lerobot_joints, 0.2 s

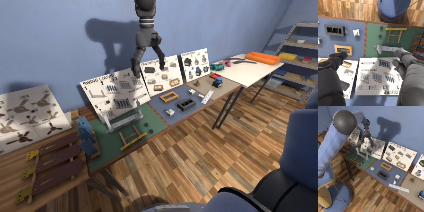R joints 146 23 -125 109 -66 45 55, 674 -98 366, 0 0 -100, -39 92 0, 130, tips 0 -78 177, 15 75 178, -15 75 178. Torso joints 565. Base. Camera 138 -24 589, 73 -17 -66, -23 -97 0
{"j1.pos": 146.1, "j2.pos": 23.5, "j3.pos": -125.1, "j4.pos": 108.6, "j5.pos": -66.4, "j6.pos": 44.7, "j7.pos": 55.1, "grip.pos": 86, "thumb_x.pos": 0.0, "thumb_y.pos": -77.8, "thumb_z.pos": 176.7, "index_x.pos": 15.2, "index_y.pos": 75.1, "index_z.pos": 178.3, "middle_x.pos": -15.2, "middle_y.pos": 75.1, "middle_z.pos": 178.3, "t1.pos": 565.1, "forward.pos": 0.0, "left.pos": 0.0, "turn_left.pos": 0.0}

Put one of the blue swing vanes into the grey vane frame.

{"j1.pos": 145.7, "j2.pos": 21.4, "j3.pos": -123.2, "j4.pos": 111.7, "j5.pos": -62.2, "j6.pos": 43.8, "j7.pos": 44.6, "grip.pos": 76, "thumb_x.pos": 0.0, "thumb_y.pos": -71.9, "thumb_z.pos": 176.7, "index_x.pos": 15.2, "index_y.pos": 63.5, "index_z.pos": 178.3, "middle_x.pos": -15.2, "middle_y.pos": 63.5, "middle_z.pos": 178.3, "t1.pos": 565.6, "forward.pos": 0.0, "left.pos": 0.3, "turn_left.pos": 0.0}
